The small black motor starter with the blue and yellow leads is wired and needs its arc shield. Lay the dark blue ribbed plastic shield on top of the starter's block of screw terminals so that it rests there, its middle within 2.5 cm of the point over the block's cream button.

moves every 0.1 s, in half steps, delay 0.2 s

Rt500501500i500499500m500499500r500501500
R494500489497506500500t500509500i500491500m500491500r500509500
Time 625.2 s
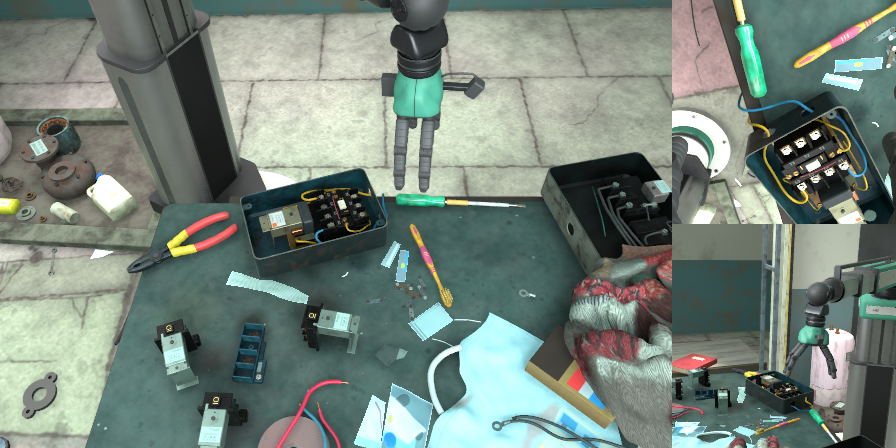C551 R522659412505600492478493403126t518426647i518574647m482574647r482426647e504598437

R485498472491514498500t500512500i500488500m500488500r500512500
R468496449486524495500t500511500i500489500m500489500r500511500
R451492426478538491500t500508499i500490499m500490499r500510499
R438486408472546486500t500506500i500489500m500489500r500511500
R429480400468550484500t500505500i500489500m500489500r500511500
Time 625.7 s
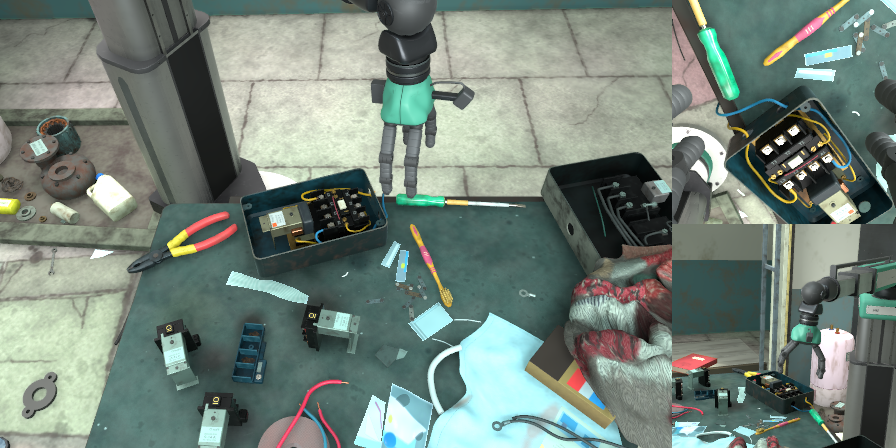C551 R517659404506598483464486408106t518439647i518561647m482561647r482439647e500598435

R422476399468550484500t500506500i500488500m500488500r500512500
R418472403468548482500t500507500i500489500m500489500r500511500
R414466408465548479500t500508500i500489500m500489500r500511500
R414462413466546477500t500508500i500488500m500488500r500512500
R414458419468542476500t500509500i500490500m500490500r500510500
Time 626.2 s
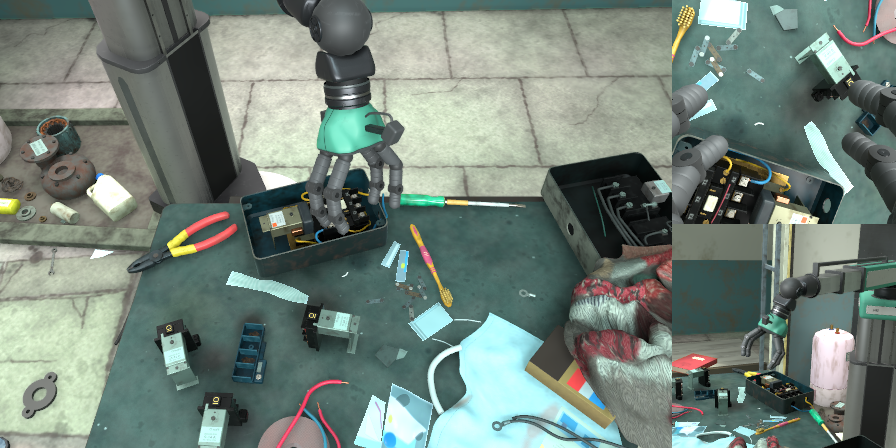C551 R495652375506588452424474441080t518448647i518545647m482545647r482455647e482598427

R410454423466538475500t500509500i500495500m500495500r500505500
R409450431466536475500t500509500i500497500m500497500r500504500
R409450436466534475500t500501500i500497500m500497500r500503500
R417452446469528475500t500507499i500485497m500485497r500515497
R426454457472524477500t500504500i500499500m500499500r500501500
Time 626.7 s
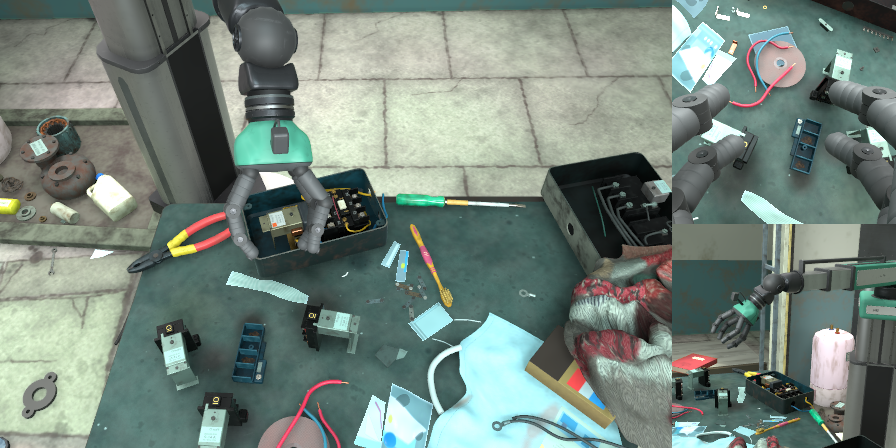C551 R470640353502567426403484482057t518462647i518535647m482535647r482466647e463598422

R443462470478518483500t500505500r500498500
R462474479484510488500t500502500
R480486490493506493500
R493494496497502497500t500501500
hold
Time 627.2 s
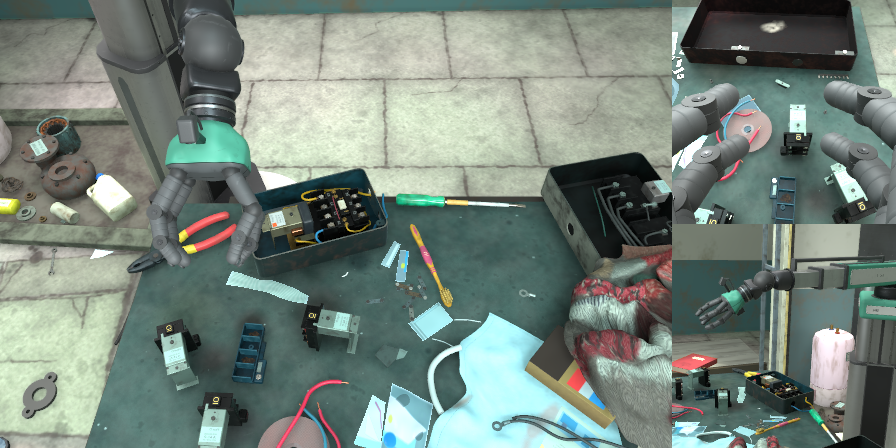C551 R454629343499551414400500501050t518466646i518532647m482532647r482468646e449598420

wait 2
R500502500
R499510501e501510501
R500522500e501522501
R500532500e501534501
R500542500e501538499
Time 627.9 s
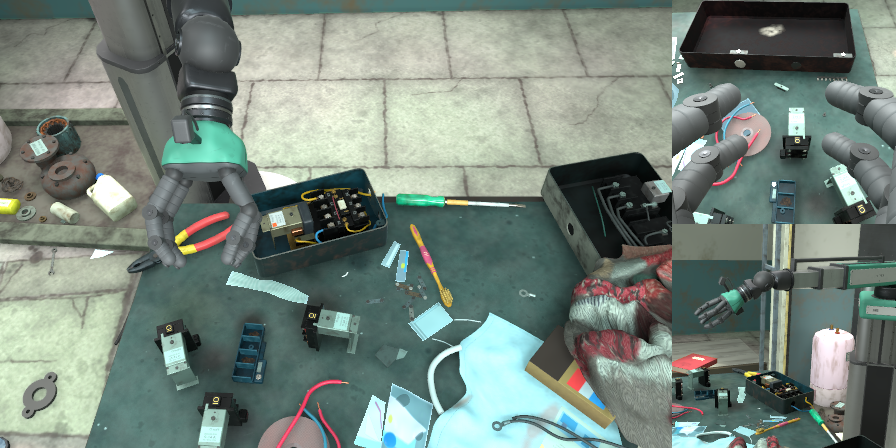C551 R454630343499550414400500501049t518467646i518533647m482533647r482468646e448599420

R500550500e501542499
R500556500e501544496
R500554500e501542496
R500548500e501542499
R500548500e501542499
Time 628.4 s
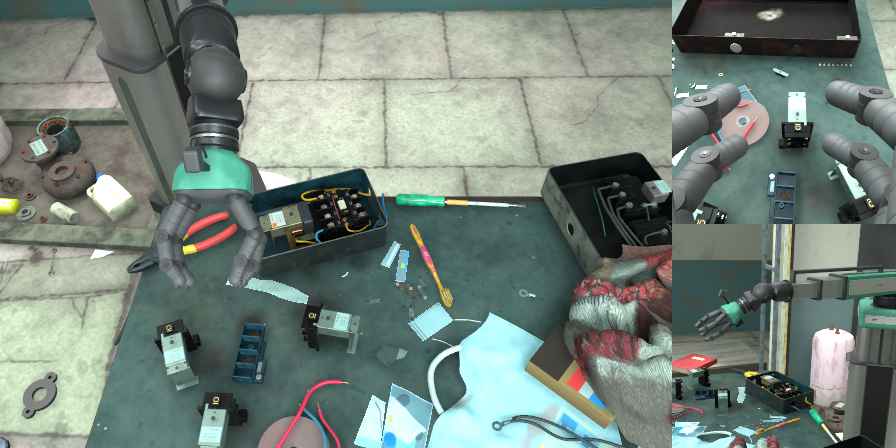C551 R454642343499552414400500501049t518467646i518533647m482533647r482468646e448610420

R500548500e501542499
R500548500e501542499
R500548500e501542499
R500546500e503542500
R500548500e501542499
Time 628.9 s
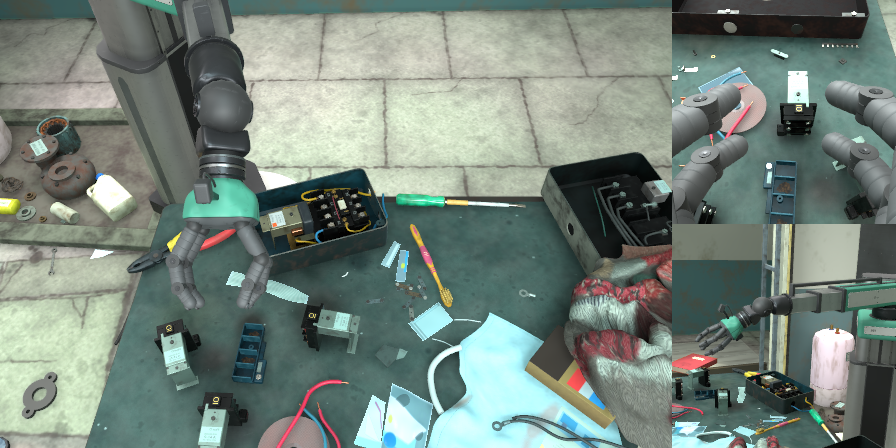C551 R454654343499552415400500501049t518467646i518533647m482533647r482468646e448622420

R500548500e501542499
R500550500e501542499
R500548500e501542499
R500550500e501542499
R500548500e501542499
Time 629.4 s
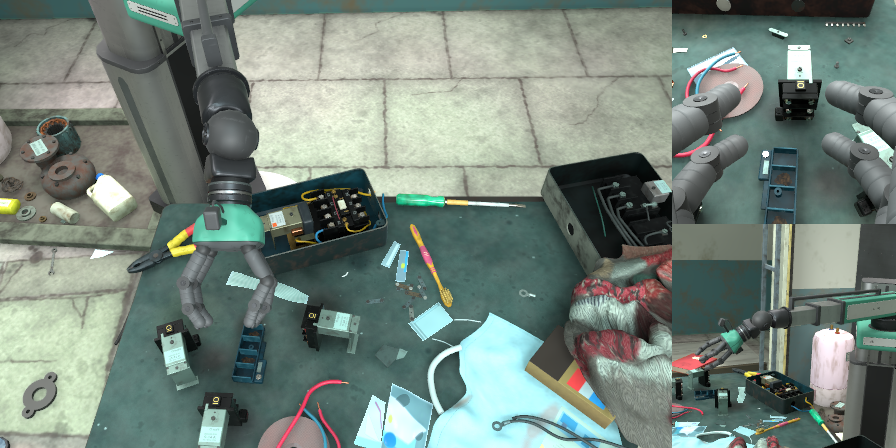C551 R454667343499552415400500501049t518467646i518533647m482533647r482468646e448635420

R500548500e501542499
R500544500e501542501
R500538500e502542504
R500528500e502534504
R500516500e501518501
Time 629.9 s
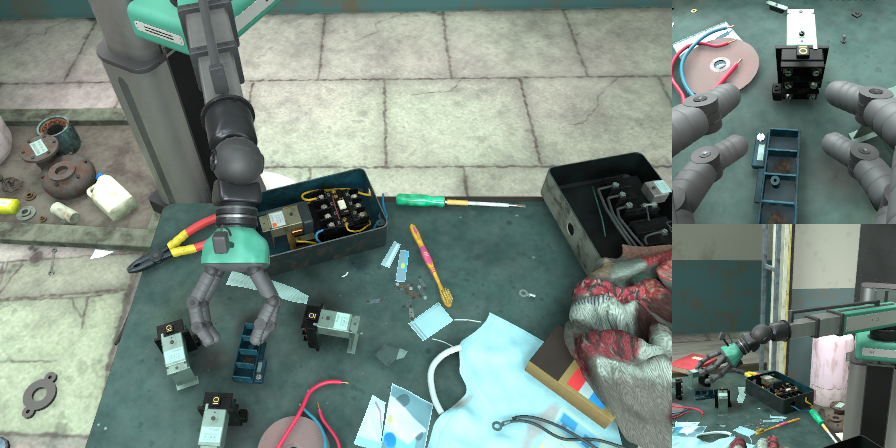C551 R454679343499551414400500501049t518467646i518533647m482533647r482468646e448647420

hold
hold
R503508500504500501500
R506520500510500501500
R507532498517500499500
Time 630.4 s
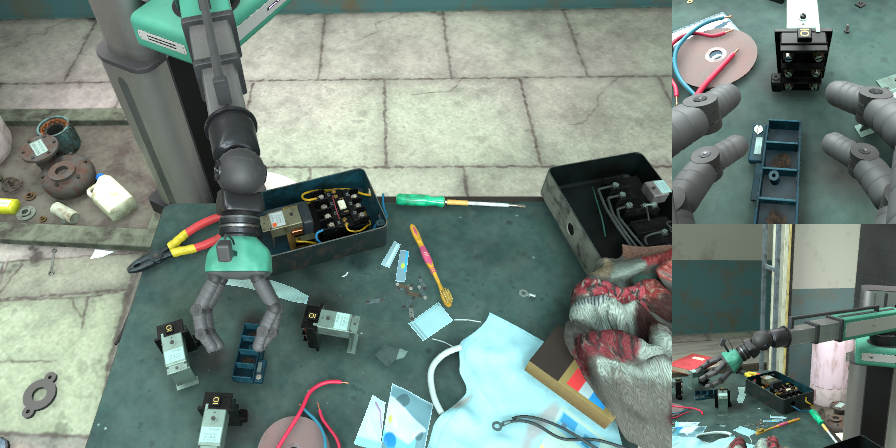C551 R454683343499550414400500501049t518467646i518533647m482533647r482468646e448652420

R504538498523500499500
R503530497520500499500
R501520499514500499500
R500512500508500500500
R500504500
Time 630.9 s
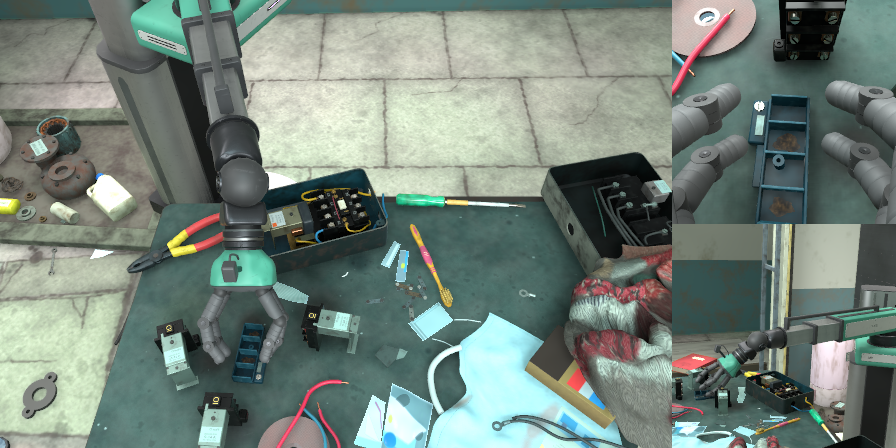C551 R455691343499563422400500501049t518467646i518533647m482533647r482468646e449652415

hold
hold
R500502500503500500500t500508500i500491500m500491500r500508500
R500504500t500512500i500488500m500488500r500512500
R500502497503500500500t500512500i500488500m500488500r500512500
Rt500512500i500487500m500487500r500512500
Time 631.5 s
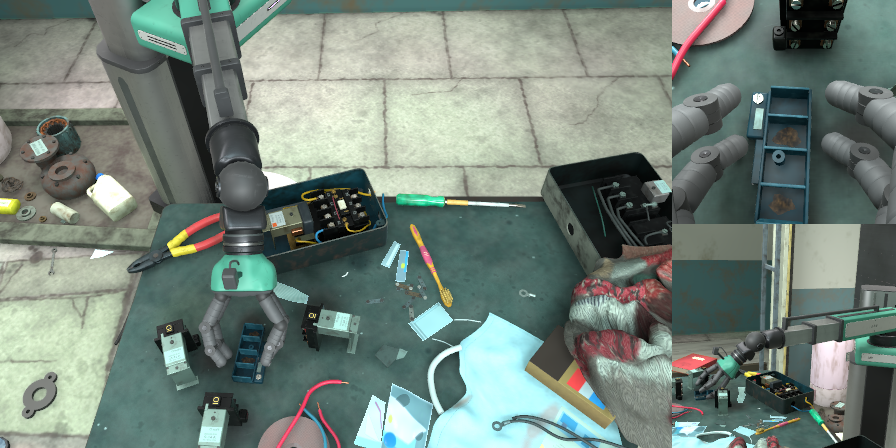C551 R455693343499566425400500501047t518468647i518532647m482532647r482468646e449652413

R500500500t500504500i500497499m500497499r500503499
Rt500501499i500496498m500492497r500508497
Rt500500498i500496497m500490496r500510496
Ri500496498
Rm500490497r500511497
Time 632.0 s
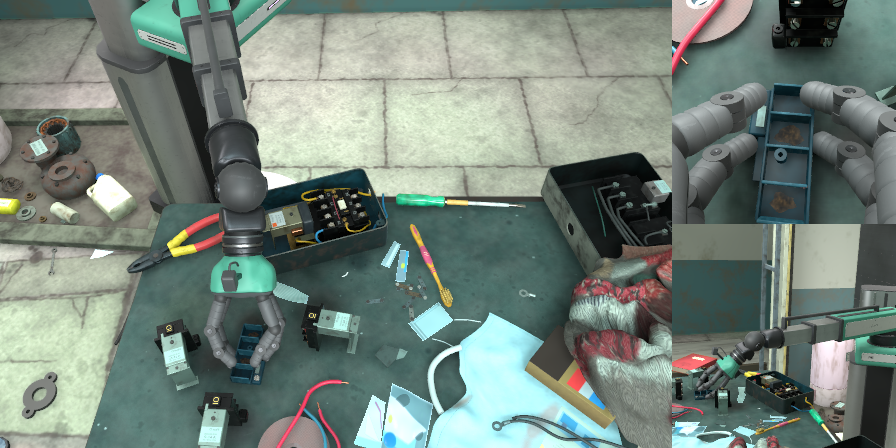C551 R455693343499567426400500501019t518482646i518518646m482525648r482474648e449652413

hold
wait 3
R500494500e503494500
R500480500e503480500
R500462500e501466501
R500452500e500458503
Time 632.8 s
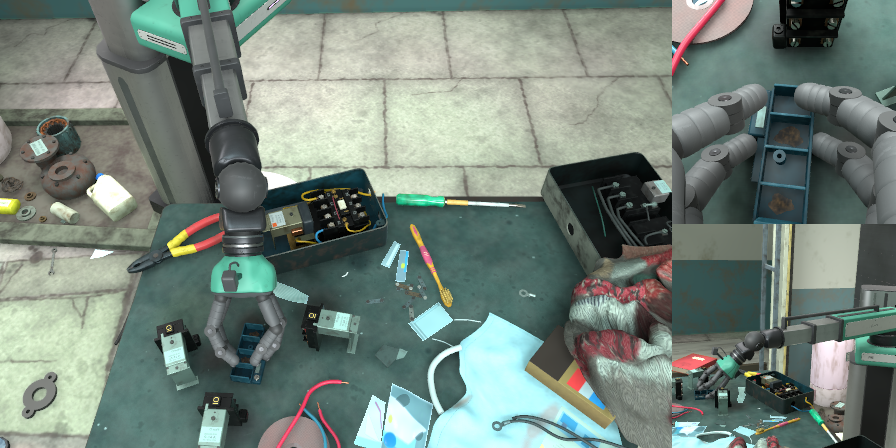C551 R455693343499567426400500501015t518483645i518514644m482524647r482474647e449652413

R500448500e502456504
R500452500e501458501
R500462500e501460499
R500480500e500476497
hold
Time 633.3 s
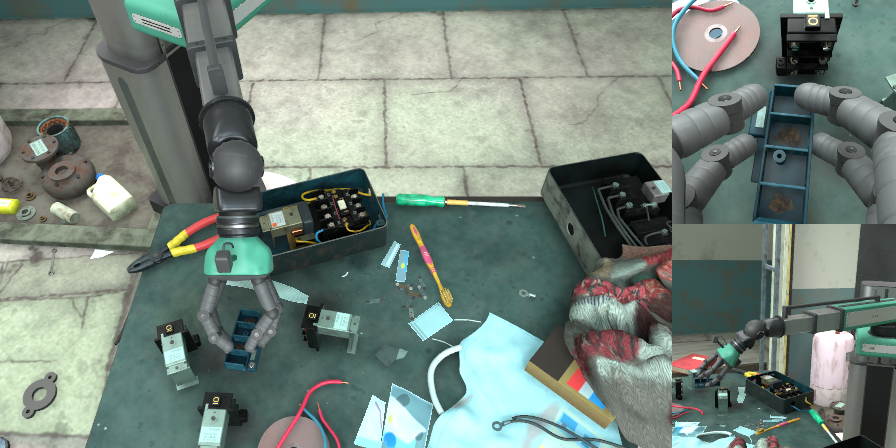C551 R455682343499566425400500501015t518483645i518514644m482524647r482474647e449640413

hold
hold
hold
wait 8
R499488501493500502500
R502476507486500501500
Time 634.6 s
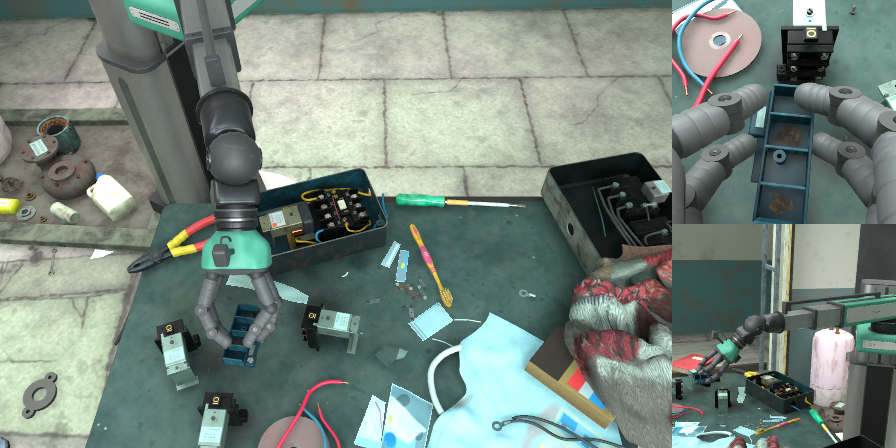C551 R455678343499567426400500501015t518483645i518514644m482524647r482474647e449637413

R511468526480498501500
R522464544479494500500
R533474568484490499500
R542488582493488499500
R547496588497486500500
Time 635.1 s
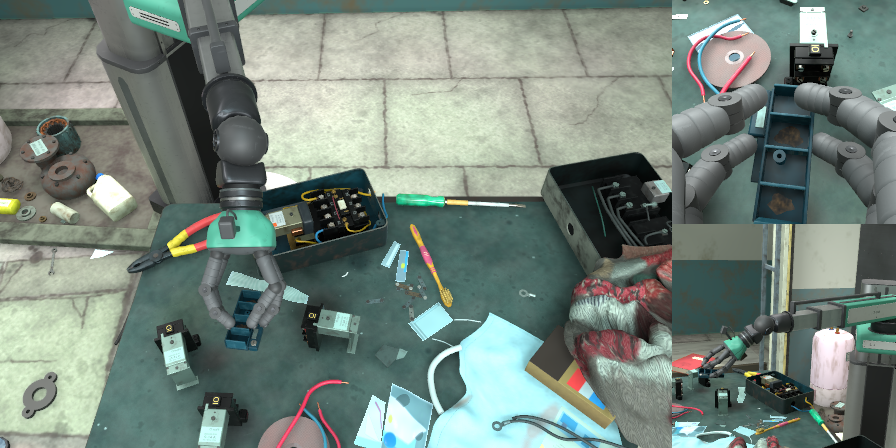C551 R458672348501556417400500499015t518483645i518514644m482524647r482474647e450637423

R548500590500486500500
R547500588500486500500
R547500588500484500500
R547500588500484500500
R547500588500486500500
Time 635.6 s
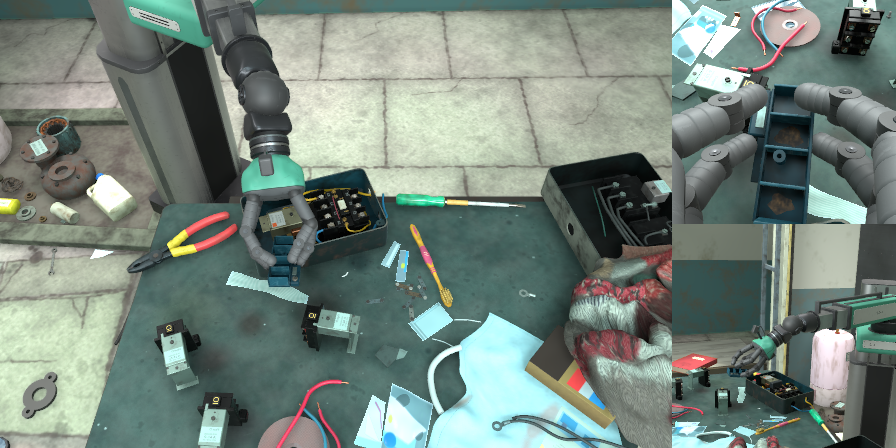C551 R471670372511553416401500487015t518483645i518514644m482524647r482474647e455637447

R548502587501486499500
R543502583501486499500
R539506570504488501500
R532512557507490501500
R521522533513494504500
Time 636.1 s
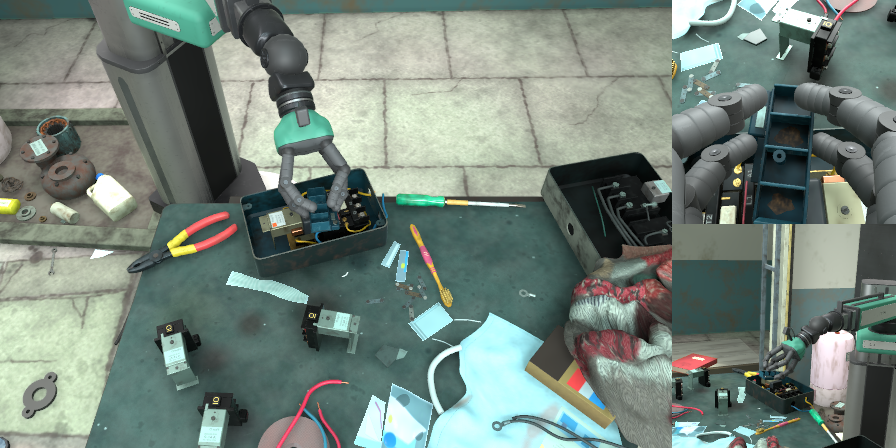C551 R484670397523553418404500473015t518483645i518514644m482524647r482474647e458637469

R509530514519498506500
R504530501517498505500
R501522499513498504500
R500514497509500502500
R501510499506500503500
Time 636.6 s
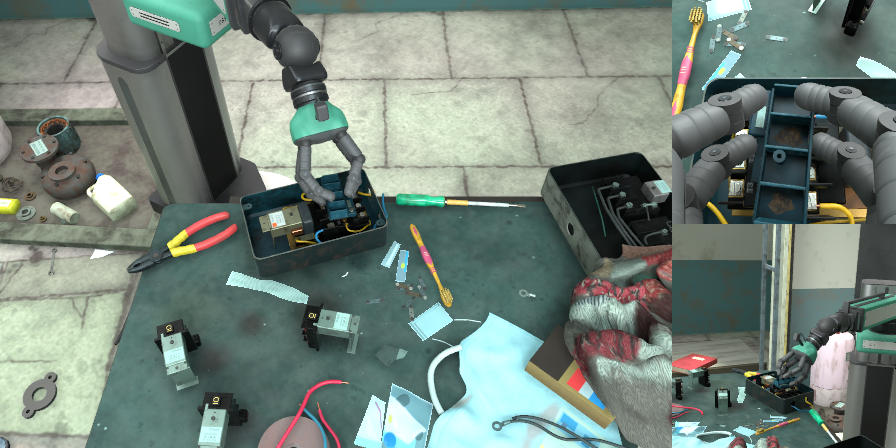C551 R489676405525563427405500468015t518483645i518514644m482524647r482474647e462637472

hold
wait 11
Rt500498501i500502501m500493498r500509497
Rt500491502i500510502m500501500r500501499
Rt500484502i500518502m500509500r500494499
Rt500484501i500519502m500511500r500492500
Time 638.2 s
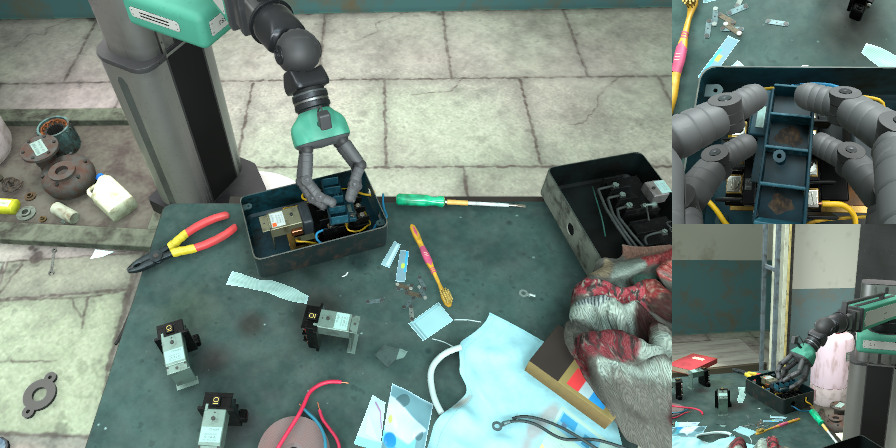C551 R489679405523567430405500468015t518483645i518514644m482524647r482473647e462637470

Rt500490500m500510500r500491500
Rm500505500r500495500
hold
hold
hold
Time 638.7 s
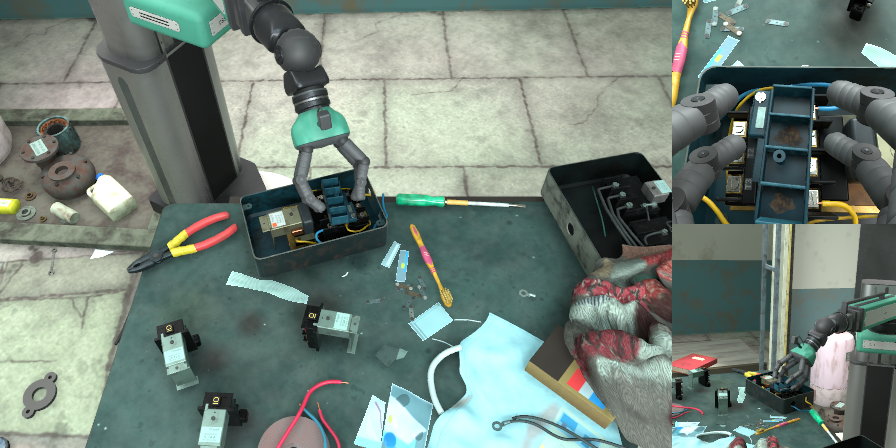C551 R489679405523567430405500468053t518465646i518534647m482535647r482465647e462637470

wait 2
R500498500
R499494501496500499500
R499488501493500496500
R497480503488500495500
R499468504481500494500
R500462506477500493500
R499460504477500493500
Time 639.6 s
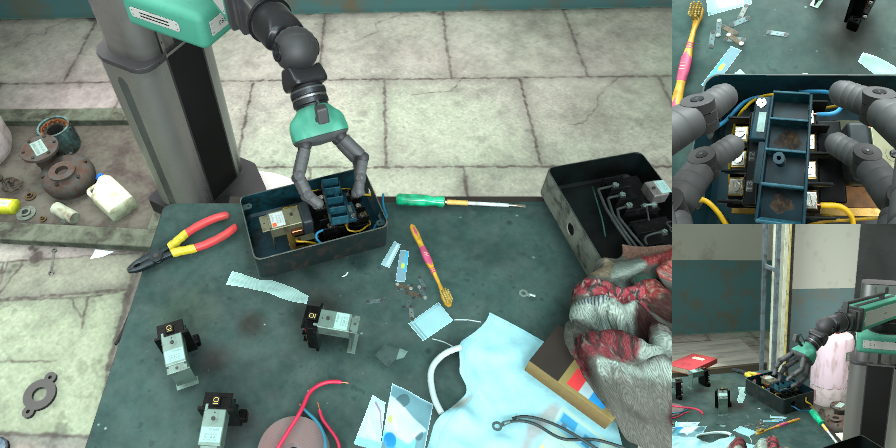C551 R489676405525563426405500468053t518465646i518535647m482535647r482465647e461637473

R499468501483500495500
R500482500490500496500
R501492499
hold
hold
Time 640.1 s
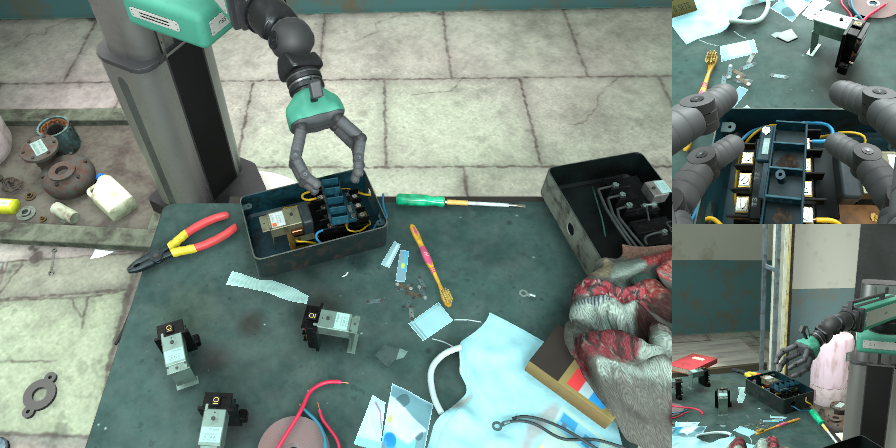C551 R489667406528548417405500468053t518465646i518535647m482535647r482465647e459637479

hold
R500494500
R500480500e501480501
R499464501e501466501
R499452501e500458503
R500448500e500456503
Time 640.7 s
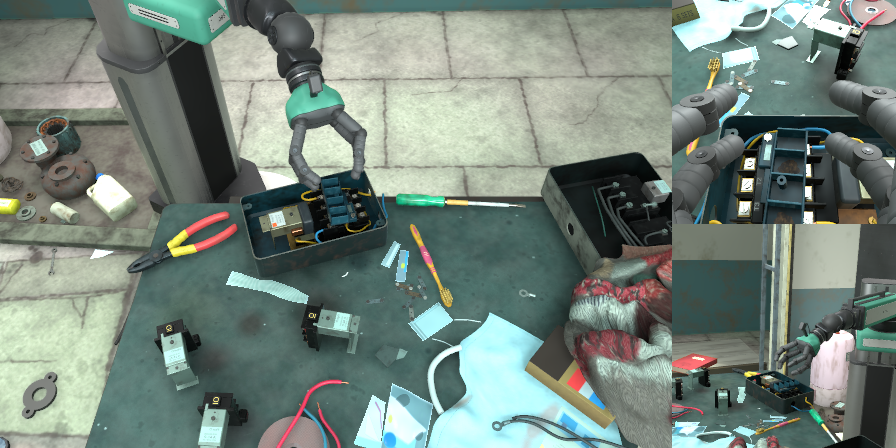C551 R489663406528547417405500468053t518465646i518535647m482535647r482465647e459635479

R501452499e501458501
R500462500e501460499
R500478500e501476499
R500494500
hold
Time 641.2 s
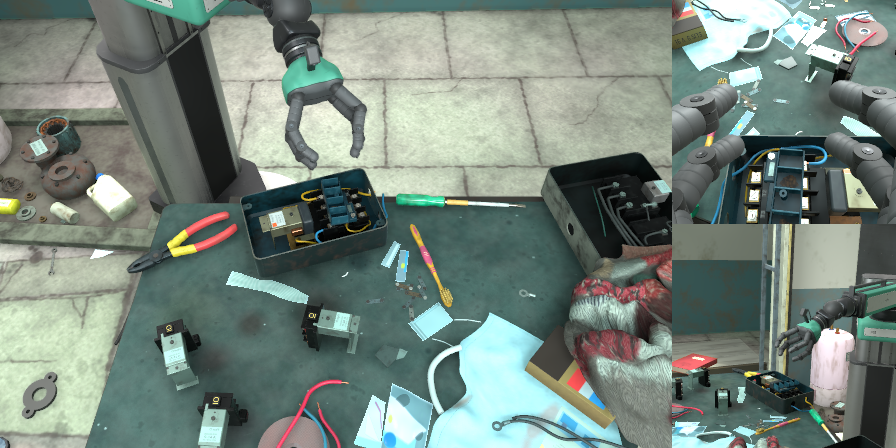C551 R489651406528548417405500468053t518465646i518535647m482535647r482465647e459623479

hold
hold
hold
hold
hold
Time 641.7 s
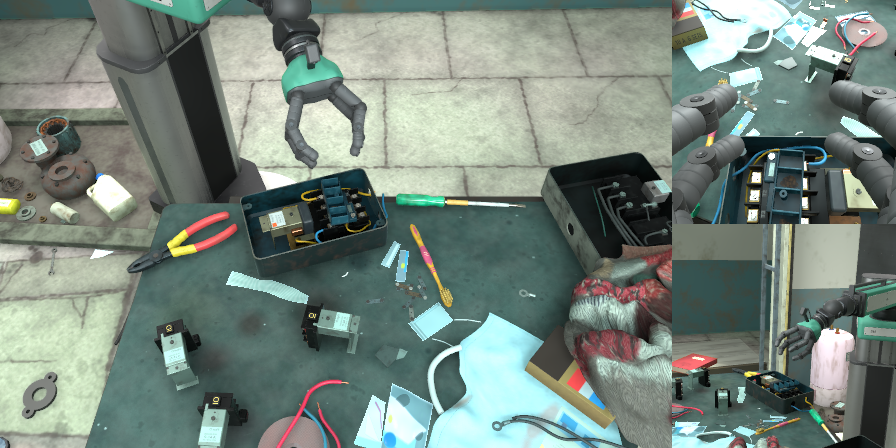C551 R489651406528548417405500468053t518465646i518535647m482535647r482465647e459622479

hold
hold
hold
hold
hold
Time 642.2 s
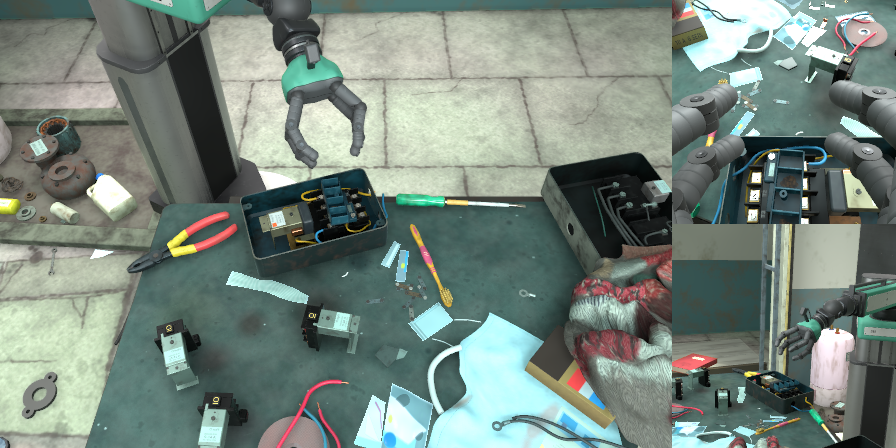C551 R489651406528548417405500468053t518465646i518535647m482535647r482465647e459622479

done
